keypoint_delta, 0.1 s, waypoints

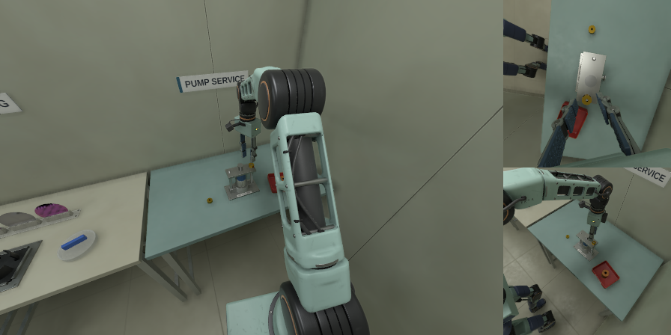R -16 470 617, 0 100 0, -73 0 68, 44. Base. Camera 690, 0 66 75, 100 0 0

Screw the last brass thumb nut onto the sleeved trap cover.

R442496469514499523486499477 B501500500
